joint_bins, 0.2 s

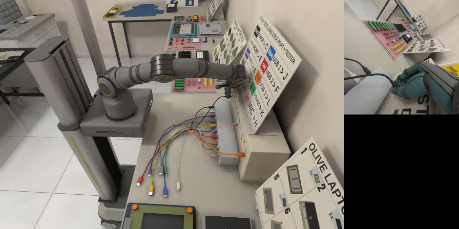R joints 23 62 50 69 -7 55 -86, 567 144 135, 7 0 -100, -2 100 0, 5, tips 14 29 105, 20 47 106, 7 47 105. Torso joints 585. Base. Camera 390 -709 776, -10 74 -67, 100 8 -5

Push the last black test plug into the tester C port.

127 130 128 124 127 130 123 0 128 129 127 128 128 127 128 130 129 128 128 128 128
